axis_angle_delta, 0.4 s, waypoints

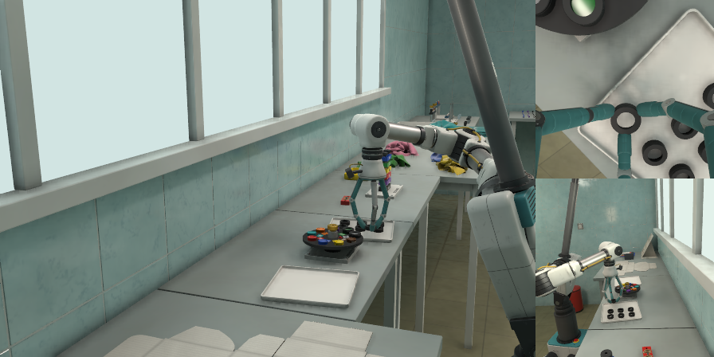R 505 -255 861, 0 0 -100, 50 -86 0, 27, tips 0 -19 199, 18 10 199, -17 10 199. Base. Camera -80 1295 1361, 51 -84 -21, -86 -51 -2

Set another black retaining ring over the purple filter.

position: 4.6 8.0 4.7; rotation: -0.06 -0.03 1.00 4.6; gripper: 1.2; thumb: 0.0 1.5 -0.4; index: -2.0 -1.2 -0.8; middle: 2.1 -1.1 -0.8
base: 0.0 0.0 0.0
